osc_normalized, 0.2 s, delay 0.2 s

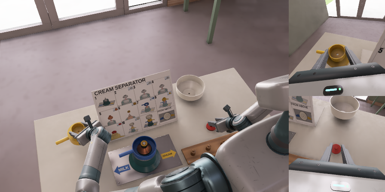R 502 -252 861, 64 0 -77, 0 -100 0, 36. L 745 415 914, 75 30 -59, 37 -93 0, 67. Camera -117 435 2130, 58 -26 -77, -44 -90 -2

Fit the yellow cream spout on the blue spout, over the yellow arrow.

[0.000, 0.000, 0.000, 0.000, 0.000, 0.000, 0.44, -0.235, -0.126, 0.141, -0.005, 0.012, -0.240, 0.11]
